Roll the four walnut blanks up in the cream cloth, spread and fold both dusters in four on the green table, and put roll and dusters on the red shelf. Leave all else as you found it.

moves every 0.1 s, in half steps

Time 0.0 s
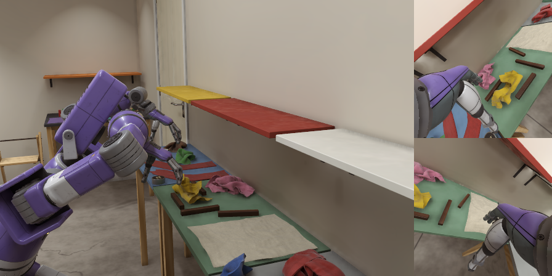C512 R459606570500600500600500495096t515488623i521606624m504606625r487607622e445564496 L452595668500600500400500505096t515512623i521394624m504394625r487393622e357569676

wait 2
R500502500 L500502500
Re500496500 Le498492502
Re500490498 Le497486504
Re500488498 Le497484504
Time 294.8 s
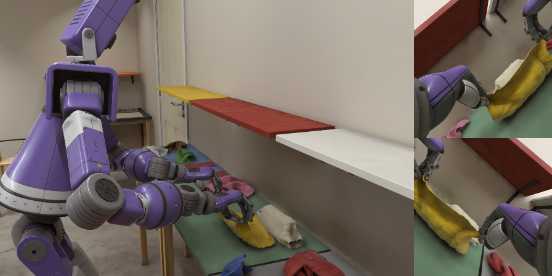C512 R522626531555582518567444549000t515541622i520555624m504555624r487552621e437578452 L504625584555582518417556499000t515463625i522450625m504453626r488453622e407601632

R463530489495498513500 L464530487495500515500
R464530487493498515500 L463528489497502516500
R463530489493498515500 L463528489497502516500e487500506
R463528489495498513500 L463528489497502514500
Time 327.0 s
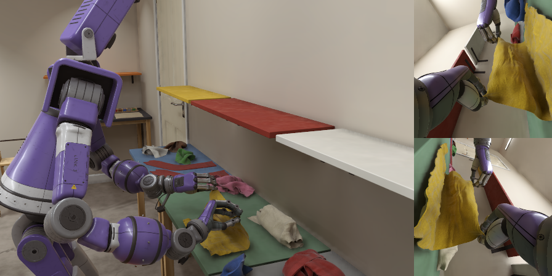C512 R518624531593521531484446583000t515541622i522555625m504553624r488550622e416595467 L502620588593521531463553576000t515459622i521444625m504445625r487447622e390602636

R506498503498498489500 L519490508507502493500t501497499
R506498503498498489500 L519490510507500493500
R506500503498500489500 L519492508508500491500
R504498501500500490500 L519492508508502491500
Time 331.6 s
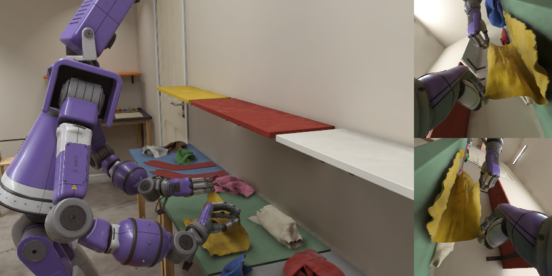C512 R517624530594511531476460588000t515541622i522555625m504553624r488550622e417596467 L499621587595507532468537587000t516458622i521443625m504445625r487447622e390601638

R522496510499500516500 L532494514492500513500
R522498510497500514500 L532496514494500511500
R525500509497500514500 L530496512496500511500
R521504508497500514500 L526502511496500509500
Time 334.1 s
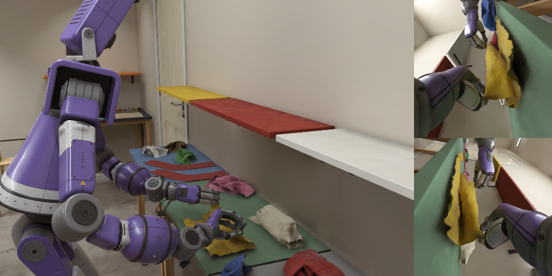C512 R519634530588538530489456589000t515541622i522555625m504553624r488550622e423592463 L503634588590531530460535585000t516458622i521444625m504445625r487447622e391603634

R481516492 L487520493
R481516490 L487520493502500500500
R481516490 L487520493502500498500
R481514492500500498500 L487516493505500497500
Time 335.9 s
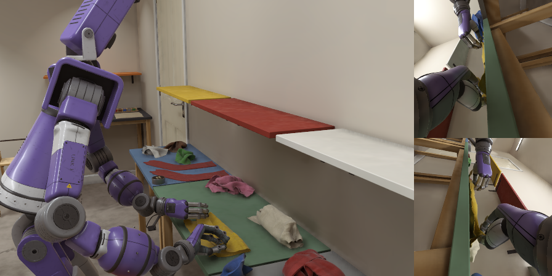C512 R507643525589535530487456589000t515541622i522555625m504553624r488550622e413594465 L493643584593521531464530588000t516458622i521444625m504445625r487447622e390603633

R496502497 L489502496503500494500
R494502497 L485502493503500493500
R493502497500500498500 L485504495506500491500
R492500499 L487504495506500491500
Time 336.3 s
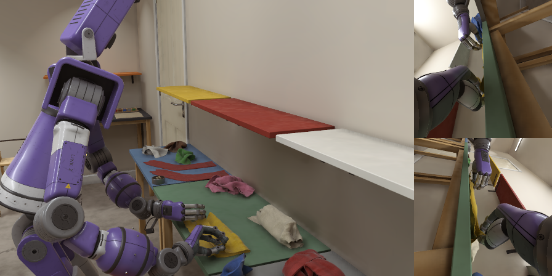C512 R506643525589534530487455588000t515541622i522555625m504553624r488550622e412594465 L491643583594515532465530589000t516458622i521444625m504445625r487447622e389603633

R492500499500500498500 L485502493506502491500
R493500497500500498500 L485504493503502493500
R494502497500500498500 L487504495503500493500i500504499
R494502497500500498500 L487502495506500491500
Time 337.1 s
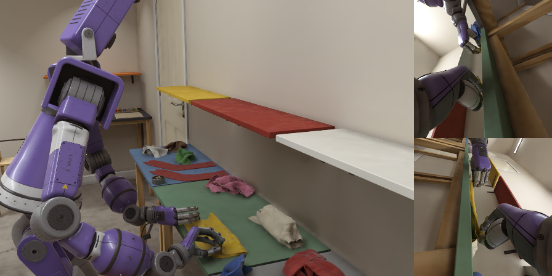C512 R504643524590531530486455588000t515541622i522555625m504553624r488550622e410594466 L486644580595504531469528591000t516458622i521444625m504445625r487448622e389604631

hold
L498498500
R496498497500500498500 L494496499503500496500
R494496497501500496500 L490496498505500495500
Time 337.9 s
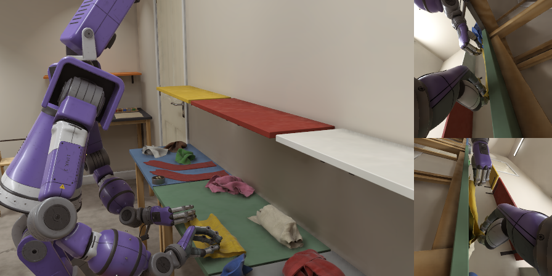C512 R502642523591527531484455588000t515541622i522555625m504553624r488550622e408594466 L482641579595496531471526592000t516458622i521444625m504445625r487448622e387604631

R494494497501500496500 L486492497505498493500
R496496497501500496500 L488494498505500495500
R496498497 L492496499503500494500
R498498500500500498500
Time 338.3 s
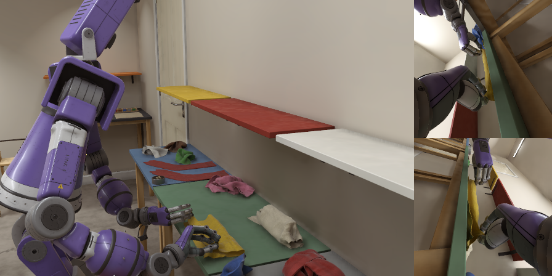C512 R501641523592525531483456588000t515541622i522555625m504553624r488550622e406594466 L480640579594490532471525593000t516458622i521444625m504445625r487448622e386604631

R500500500 Lm500501499
hold
hold
R498500500
Rt500499500i499500499m500504501r500505500 L498500500t500503501i500499500m500495501r500494501
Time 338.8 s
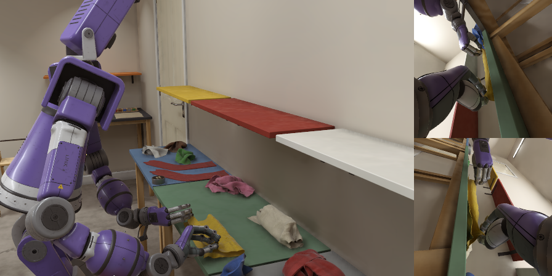C512 R501641523592524531483455588000t515541622i522555625m504553624r488550622e406594466 L480640579594490532471525593000t516458622i521444625m504446624r487448622e386604630

R496500497t500489502i499509501m500513502r500513500 L498500502502500502500t499514502i500489500m500486501r500489500
R496500497500500502500t500482502i500516501m500513501r500517500 L496500501t499521502i500483500m500481501r500479500
R494500497t500484501i500515500m500513500r500518500 L496500501t499519502m500486501
R494500497i500509500m500509500r500511500 L496502499i500491500m500492500r500488500
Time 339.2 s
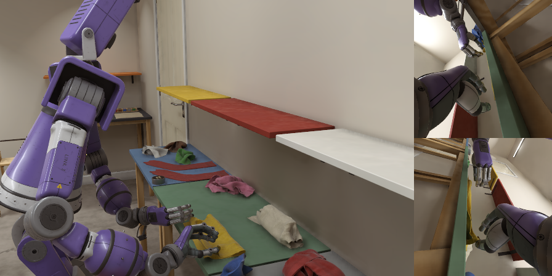C512 R500641522592525531483455588027t515526624i521569626m504567625r487567622e406593465 L479640579594491532471524593033t515476624i521429625m504428625r487429622e385604631

R494498497t500496500 L496502501500500502500t500504500m500497500
R494498499500500502500 L496500501502500502500
R492498499 L495498503501500504500
R491498496499500504500 L493498503501500506500
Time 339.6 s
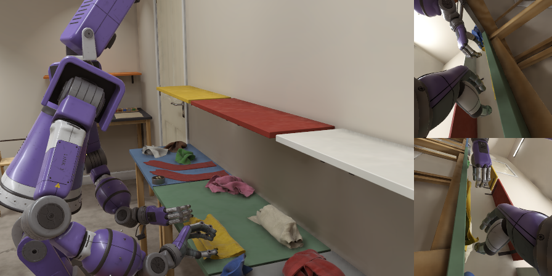C512 R499640522592526531483455588035t515522624i521572626m504572625r487572622e405593465 L478640579594492532471523593040t515480624i521425625m504426625r487425622e384604632

R489498494499500504500 L489496506500500508500
R487496493499500506500 L486496508500500510500
R483494495499500506500 L486494508500500510500
R483492493499500508500 L486492510500500512500
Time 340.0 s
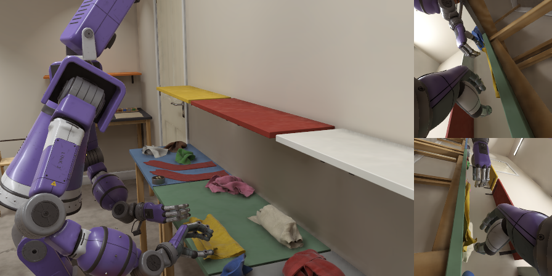C512 R496640520590530530485456588035t515522624i521572626m504572625r487572622e402590462 L476639581595499532469520593040t515480624i521425625m504426625r487425622e380602635

R483490493498500510500 L488488512499500516500
R487488493500502510500 L488486512499500518500
R489486494500502512500 L492484513496500520500e463488513
R493484495499502514500 L493482513496500522500
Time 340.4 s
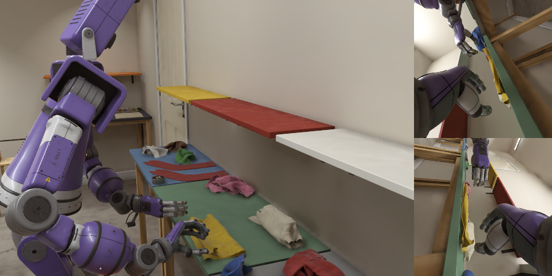C512 R493637519588537529490455589035t515522624i521572626m504572625r487572622e400586458 L473637583594512532467517593040t515480624i521425625m504426625r487425622e373600638

R496480497499502518500 L495480513496500524500
R498476498499502518500 L497478516493502525500
R498476498499502518500 L499476516493502525500
R500476498500504520500 L501472516491500525500
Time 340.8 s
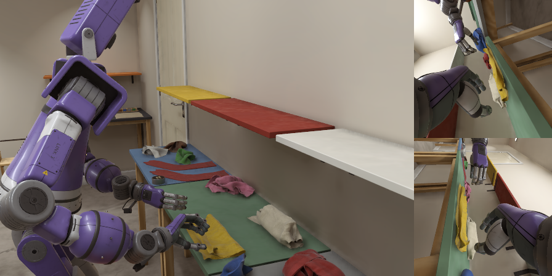C512 R492633518583549527497455589035t515522624i521572626m504572625r487572622e401579452 L472633586591530530464515592040t515480624i521425625m504426625r487425622e365598639

R500476498500504520500 L501472514492500523500
R500476498498502520500 L501474516493500525500
R502476498499502518500 L499478516493502527500
R502476498499504518500 L499480514493502527500
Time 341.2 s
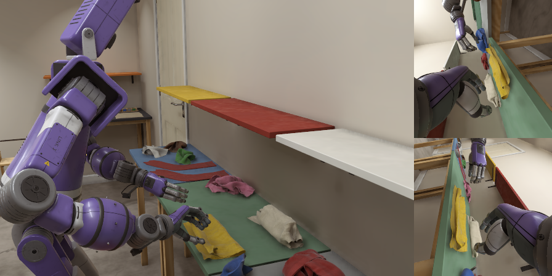C512 R492629518575561525505456590035t515522624i521572626m504572625r487572622e404572446 L472628589584547528462514592040t515480624i521425625m504425625r487425622e372592650

R501480496499504516500 L500484512494500523500
R498486498500502510500 L498488510497500518500
R500492500501500504500
R500498500 L500498502
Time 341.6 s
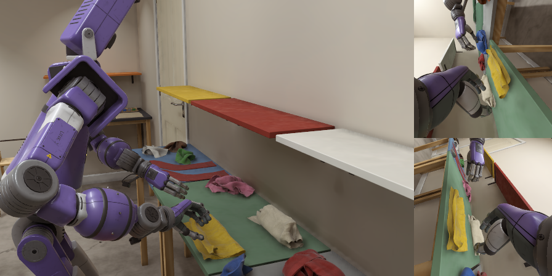C512 R491626517570567524511457590035t515522624i521572626m504572625r487572622e407567443 L472626591578557526461511591040t515480624i521425625m504425625r487425622e378587657

hold
hold
R506500503499502504500t500497500i500502500m500502500r500503500 L507500497495496503500t500501500i500499500m500499500r500499500
R511500506500506510500i500503500m500503500r500504500 L513498496489490506500
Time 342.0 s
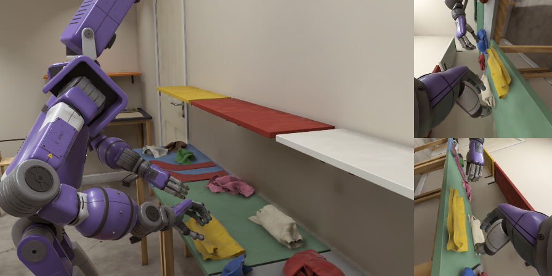C512 R492626517570568523512457590036t515521624i521573626m504573625r487573622e407567442 L472626591577558526460512591040t515480624i521425625m504425625r487425622e379587657

R518498512503510515500 L522498494482484511500
R522498512505512519500 L526498493479480514500t500501500
R524498515504514521500 L528498491477480514500
R526498515502514521500 L529496489477480514500
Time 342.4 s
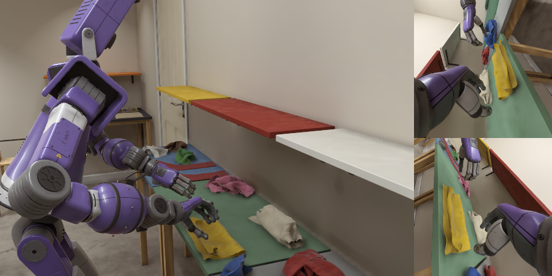C512 R496626520561577519527458587041t515519624i521575626m504575625r487576622e413567442 L478626589567570526446522581042t515481624i521425625m504425625r487424622e383591653

R526498515502514521500 L528496491477478516500
R526496513504514521500 L528498491477478516500
R524498513504514521500 L530498493477478514500
R524498515502514521500 L530498493477480514500
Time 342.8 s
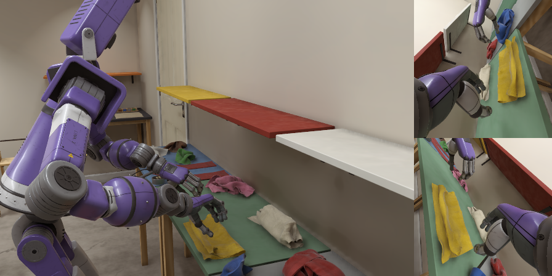C512 R501626523550585515542461582041t515519624i521575626m504575625r487576622e421568443 L483626588554581522431528567042t515481624i521425625m504425625r487424622e388595648

R526498515502514521500 L530498493477478514500
R526500513502514521500 L528500493477478514500
R524502513502514521500 L526502493479478514500
R522506512503514519500 L523504494481478515500
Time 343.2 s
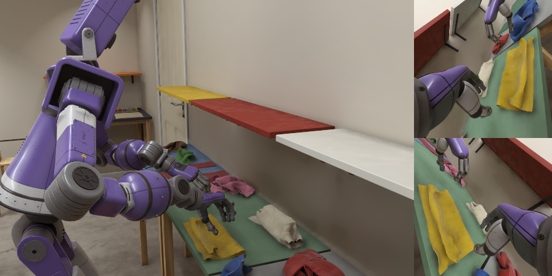C512 R506626526538592511556468577041t515519624i521575626m504575625r487576622e430570445 L489626586542589516418529550042t515482624i521425625m504425625r487424622e393599641

R522508514503516519500 L524506492483476515500
R522510514500516520500 L523510494483474517500
R522512512498516520500 L522514494484474517500
R522516512499516518500 L521516496487472516500
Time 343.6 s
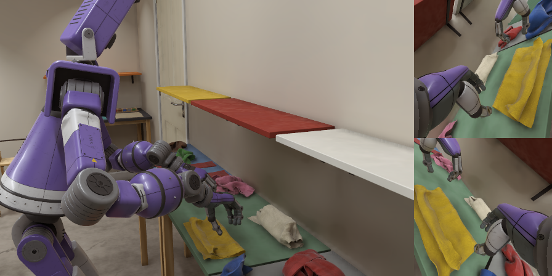C512 R510629528527596508567476570041t515519624i521575626m504575625r487576622e436574449 L492629585529595512409524533042t515482624i521425625m504425625r487424622e398603633

R520518512499516518500 L521516496489472516500e528508460
R520518512497516518500 L519516497488474518500e529506463
R520518512497516518500 L521518496488474518500e530506461
R520518512497518518500 L521520496488472518500e528506459
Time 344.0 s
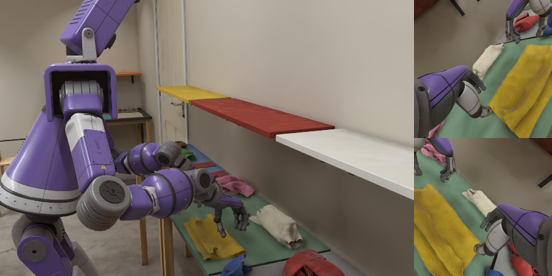C512 R513633531514599503577487562041t515519624i521575626m504575625r487576622e441581456 L496633584515599508402514512042t515482624i521425625m504425625r487424622e404604624

R520516512497516518500 L521516498489472516500e534498472
R520518512499516518500 L519518497489474516500e537492485
R517516509497514516500 L516516499491478515500e531492488
R511510508498510510500 L511510498494484511500
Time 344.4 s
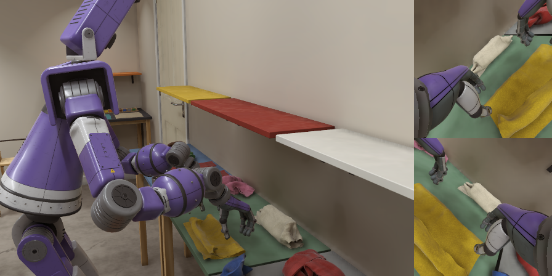C512 R517637533501600500586499552041t515519624i521575626m504575625r487576622e446586464 L500636583501600501400501491042t515482624i521425625m504425625r487424622e411603619

R506504503499504506500 L506504499
R500502500
L500500500500500500500
hold
Rr500499500 Lt500498500i500502500m500502500r500502500
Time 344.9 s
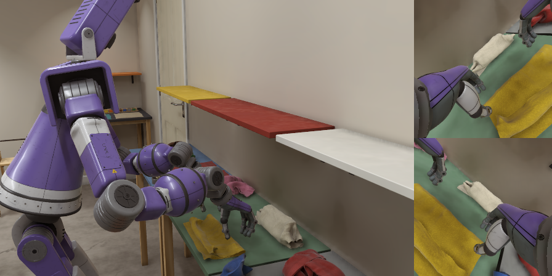C512 R517637533499600500586501551041t515519624i521575626m504575625r487576622e447586465 L500637583499600500401499489042t515481624i521425625m504425625r487424622e412603618

R500506498500502500500 L500506500500498500500t501496500i500501500m500501500
R500512498500504500500 L500512500500494500500t501492499i500504500m500502500
R500520500500506500500 L500520498500492500500t500499500i500500501m500500501
R500524500500506502500 L501524496500490502500t500502500i500501500m500501500
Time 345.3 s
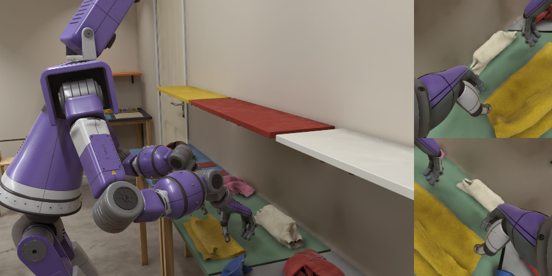C512 R517640533499600500588501548041t515519624i521575626m504575625r487575622e446587466 L500640582499600500401499485036t515477624i521427626m504426626r487426622e412604617

R500526500500506502500 L499524496500490502500
R502524498498506500500 L501522496500492502500
R500522498498504500500 L500522498500494500500
R500518500 L500520498500496500500
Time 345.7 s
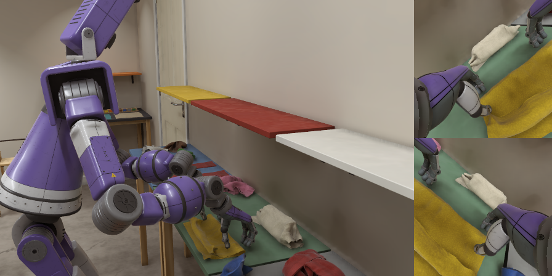C512 R518645533498600499589502545041t515519624i521575626m504575625r487575622e445590468 L500644582498600500402498479037t515479624i521427625m504427625r487426622e411604614

R500514500500502500500 L500516498
R500514500 L500514500
R500512500 L500510500
R500508500 L500508500
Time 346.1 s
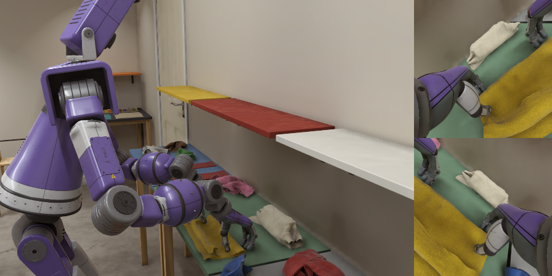C512 R518648533498600499590502545041t515519624i521575626m504575625r487575622e444591469 L500647582498600500402498479037t515479624i521427625m504427625r487426622e411604613

L500504500
hold
Li500499500
hold
Rt500503500i500496500m500497500r500496500 Lt500498500i500502500m500502500r500504500
Rt500508500i500491500m500492500r500491500 Lt500493500i500508500m500508500r500506500
R498504500500500500500t500506500i500494500m500494500r500494500 Lt500499500i500501500m500500501
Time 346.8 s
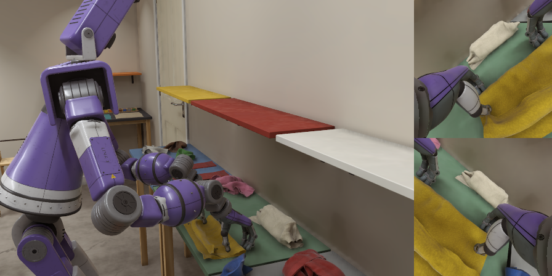C512 R518648533498600499589502545039t515519624i521574626m504574625r487573622e444591469 L500648582498600499402498479036t515479624i521428625m504428625r487428622e411604613

R498504500500500498500t500505499i500496499m500499499r500495500 L500502500500500498500t500494499i500502500m500501500r500504500
R498504500502500498500t501510498i500495498m500498499r500496500 Lt501489498i500504499m500502499r500505500
R498504500503500496500t501512497i500494498 L500502500500500498500t501488498i500506499m500504499
Rt501510498i500495499m500497500 L500502500501500496500
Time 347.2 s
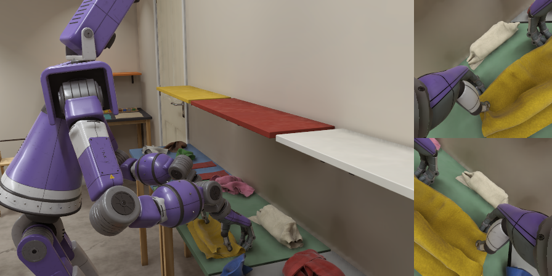C512 R517648533500600501590500545021t515530623i521565624m504568624r487565622e443591469 L500648582499600500402499479019t516468623i521434624m504433625r487435622e410605613

R498502498501500496500r500499500 Lt500495499i500503500m500503500r500502500
R498502500501500496500t500503500i500498500m500498500r500498500 Li500503500r500502500
Rt500503500i500498500 L500500500500500498500t500496499i500503499m500503499r500502500
R500502500502500498500i500498500m500498500r500498500 Li500503499m500503499r500502500
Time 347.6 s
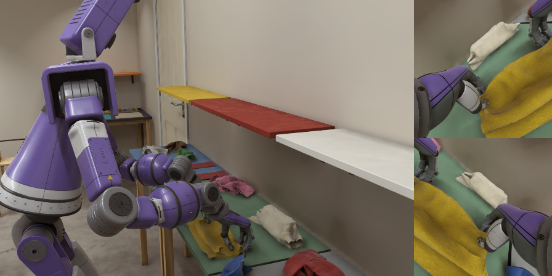C512 R517648533502600501590498545013t516536622i521562624m504566624r487563622e442591468 L500648582501600500402501479012t516463622i521438624m504435625r487438622e410605613

Rt500503500i500498500m500498500r500498500 Lt500497500r500502500
Ri500497500m500497500r500498500 Li500502500m500502500
Rt500503500r500497500
Ri500497500m500498500 Lt500498499i500502500m500502500r500502500
Rm500498500r500497500 Lt500499500
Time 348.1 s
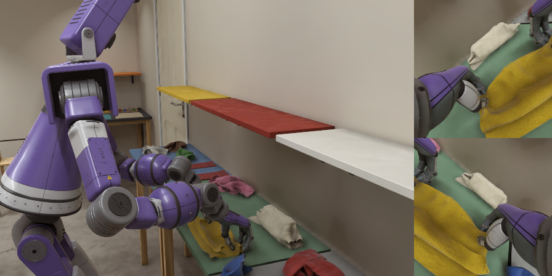C512 R517648533502600502590497544008t516538622i521559624m504563624r487560622e442591468 L500648582501600500402501479007t516461622i521440624m504438624r487440622e409605613

Rt499500500i500499500 Lt500501501i500500501r500502500
Rt500498500r500498500 Lt499504502i500499501m500500501
Rt499497501i500501500 Lr500502500
Rt499496502i500502501m500501501 Lt499504501m500500501
Lm500501500r500502500
Rt499496502
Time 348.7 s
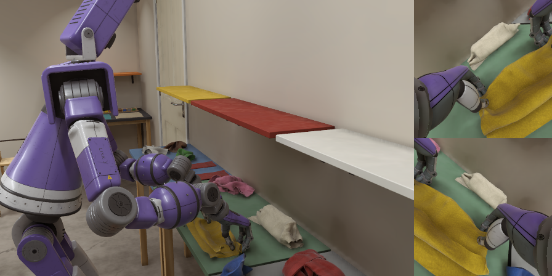C512 R517648533503600502590497544008t516538623i521560625m504562625r487557622e442591468 L500648582501600500402501479009t515463623i521440625m504439625r487443622e409605613

Rm500499500r500498500 Lt500503501i500499500
Rt500497501i500499500 Lt500502501
Rt500502499i500496499m500497499 Lt500497500i500502500m500501500
Rt500505498i500494499m500497499 Lt501494498i500504499m500502499
Rm500497499 Lt501494498i500505499m500502499
Rt500504499 L500502500t501495498m500502499r500501500
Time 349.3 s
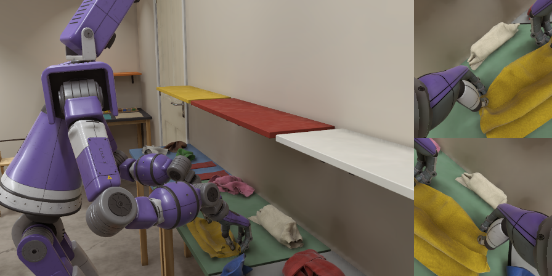C512 R517648533502600502590497544003t516539622i521556624m504559624r487555622e442591468 L500648582501600500402501479004t516461623i521442624m504441624r487444622e409605613

Rr500499500 Lm500502500
Rt500504499i500497499m500499500
hold
Rt500504499
Rm500499500r500499500
hold
Rt500504499i499496499m500498500
hold
Rt500505499
Rr500499500
Rm500498499
Ri500495498
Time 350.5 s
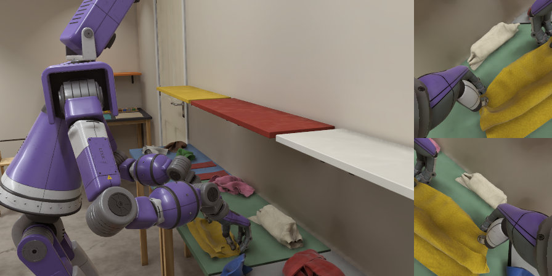C512 R517648533503600502589497545001t515540623i520556625m504557625r487553622e442591468 L500648582501600500402501479001t516459622i521443624m504442624r487445622e409605613

R498500500t501506498 L500498500
R498496500 L500492500
R498488498498498500500 L498486500500502498500
R500480498i500495499 L498480500
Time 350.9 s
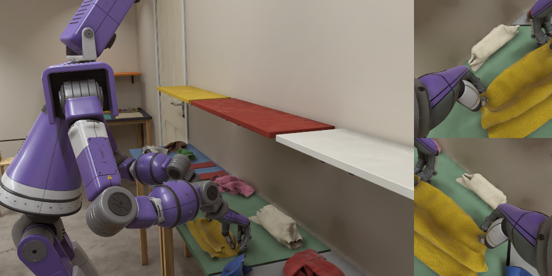C512 R517646532503600501589497545000t515541623i521556625m504557625r487552622e442591467 L500646582502600500402502479000t516458622i521443624m504443624r487445622e409605614

R498476500 L496478501500502498500r500501500
R498476500 L496476501500502498500
R496474499500498498500r500499500 L496474501502504498500
R494470501 L494472501502504498500
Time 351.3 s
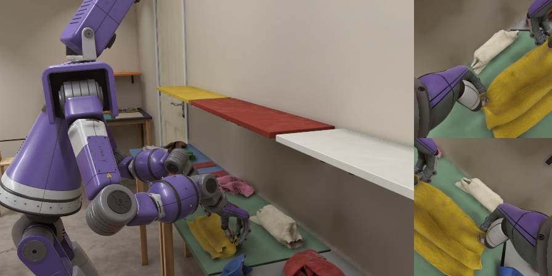C512 R516641532503600501589496546000t516541623i521555625m504556624r487552622e442589465 L499641582503600501402503481000t516458622i521443624m504443624r487446622e409605615

R492468500500498498500 L491468502500502498500e499498514
R490464500500498498500m500498500 L489464502501502496500e497498516
R488462500501498496500 L487462502501502496500e502496523
R486460499501500496500 L486460501503502496500e509492530
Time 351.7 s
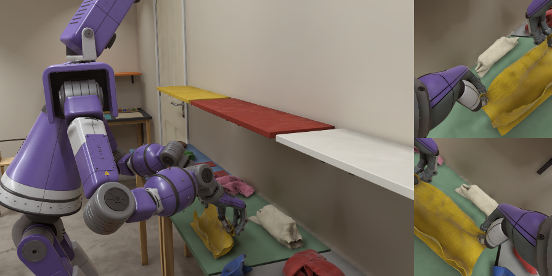C512 R514633532506600502588494547000t516541623i521555625m504555625r488552622e442587462 L497633582506600502402506483000t516458622i521443624m504443624r487446622e408604618

R486460501503500496500 L487458502503502496500e507492528
R487458502503498496500i499495498r500499500 L487458502501502496500
R489456502501498496500 L487456502501502496500
R487454502501500496500 L487454504501502496500
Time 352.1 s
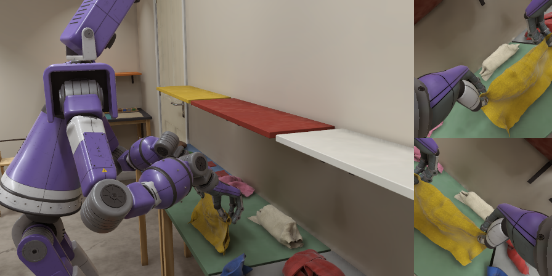C512 R511623533509600503588491547000t515541623i520555625m504555625r487551622e441584459 L494623583510599503402510485000t516458622i521443624m504443624r487446622e409603622

R487452502501500496500 L489454504
R489452502 L489452504502502498500
R491448504500500498500 L489448502503500496500
R491450504501500496500 L491450502
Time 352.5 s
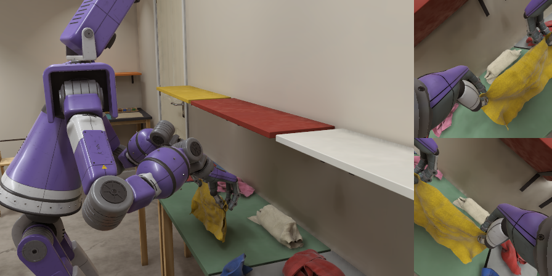C512 R509613534511599504587488547000t515541623i520555625m504555625r488551622e442581457 L492613583512599504402513485000t516458622i521443624m504443624r487446622e411603623

R491458502 L493456503500500498500
R494468501 L493466503
R498482502502500500500 L496482501
hold
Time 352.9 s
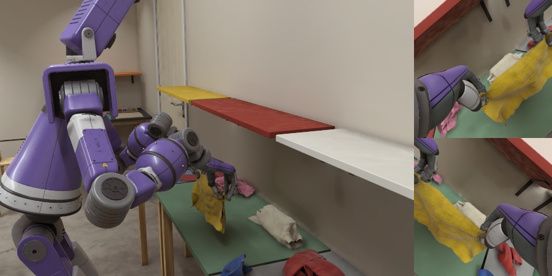C512 R508607534512599505587487547000t515541623i520555625m504555625r488551622e444580457 L490607584513599504402513485000t516458622i521443624m504443624r487446622e413602622

R500500500
hold
hold
hold
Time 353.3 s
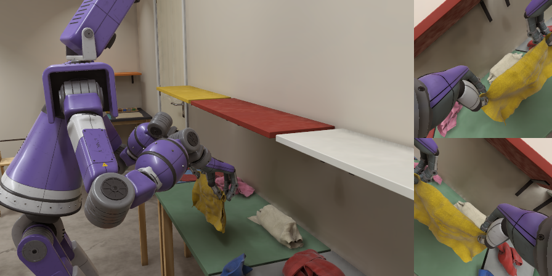C512 R508607534512599505587487547000t515541623i520555625m504555625r488551622e444580456 L491607584513599504402513485000t516458622i521443624m504443624r487446622e413602622

hold
hold
hold
hold
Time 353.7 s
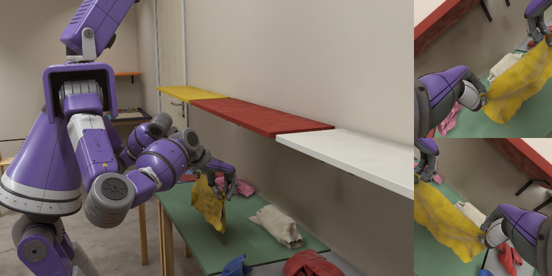C512 R508607534512599505587487547000t515541623i520555625m504555625r488551622e444580456 L491607584513599504402513485000t516458622i521443624m504443624r487446622e413602622

hold
hold
hold
hold
